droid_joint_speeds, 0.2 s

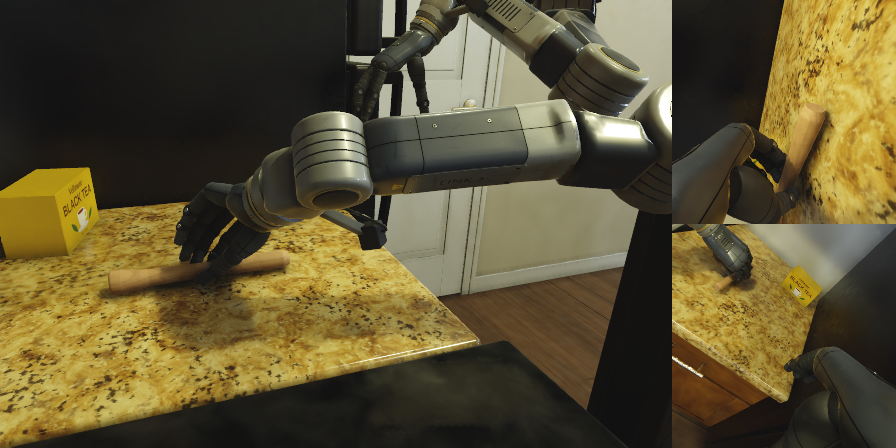R joints -56 74 65 129 -57 -103 -57, 409 -201 152, 0 0 -100, 100 0 0, 96, tips 15 -12 123, 21 106 124, 4 106 125, -13 107 122, -28 104 102. L joints 6 69 -52 25 98 -49 -114, 752 25 16, 62 -14 -77, 8 99 -12, 11, tips 15 -35 123, 21 -61 125, 4 -61 125, -12 -57 122, -28 -59 109. Torso joints 598. Camera 764 540 267, -30 -88 -37, -95 32 1

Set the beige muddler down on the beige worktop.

[0.00, 0.00, 0.00, 0.01, 0.00, 0.00, 0.00, 0.00, 0.000, 0.000, 0.000, 0.000, 0.000, 0.000, 0.000, 0.000, 0.000, 0.000, 0.000, 0.000, 0.000, 0.000, 0.000, 0.12, -0.01, -0.07, 0.24, -0.08, -0.03, 0.20, 1.00, -0.010, 0.029, 0.015, -0.001, -0.019, 0.010, 0.001, -0.009, 0.004, 0.000, 0.000, 0.000, 0.000, 0.000, 0.000, 0.000]
